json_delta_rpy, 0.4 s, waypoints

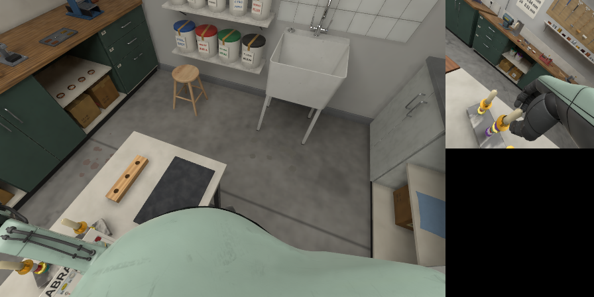R 387 492 266, 0 0 -100, 61 80 0, 32, tips 20 31 149, 31 81 150, 8 81 150, -13 48 77. Base. Camera 98 -23 878, 53 -18 -83, -32 -95 0

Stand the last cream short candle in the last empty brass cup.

{"arm": {"position": {"x": 0.0, "y": 0.1, "z": 3.5}, "thumb": {"thumb_x": 0.2, "thumb_y": -0.3, "thumb_z": 0.0}, "index": {"index_x": 0.0, "index_y": -0.4, "index_z": 0.0}, "middle": {"middle_x": 0.0, "middle_y": 0.7, "middle_z": 0.0}, "ring": {"ring_x": 0.0, "ring_y": 0.1, "ring_z": 2.2}}, "base": {"forward": 0.0, "left": -0.1, "turn_left": 0.0}}
